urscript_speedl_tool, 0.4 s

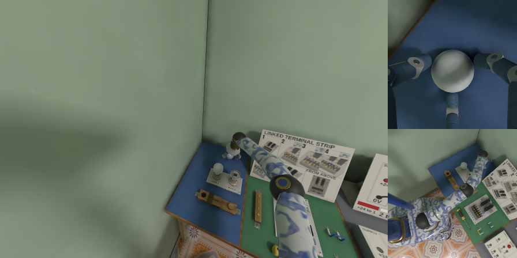R 258 699 638, 3 92 38, -9 38 -92, 62, tips 0 -38 147, 34 20 147, -34 19 147. Base. Camera 724, 0 59 80, 100 0 0

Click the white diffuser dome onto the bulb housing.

speedl(in_tool([0.000, 0.000, 0.000, 0.00, 0.00, 0.00]), a=5)
rq_move(193)
set_thumb([0.000, 0.027, -0.010])
set_index([-0.035, -0.020, -0.014])
set_middle([0.035, -0.022, -0.014])
set_base([0.000, 0.000, 0.000])
